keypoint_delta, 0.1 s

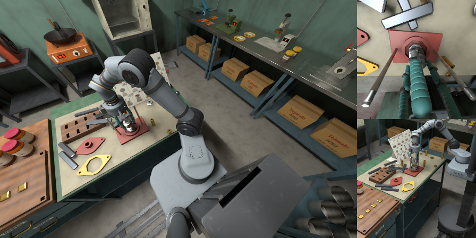R -321 634 393, 0 100 -1, 17 1 98, 61. Base. Camera 747, 0 83 55, 100 0 0

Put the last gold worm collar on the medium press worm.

R500495500 B500500500
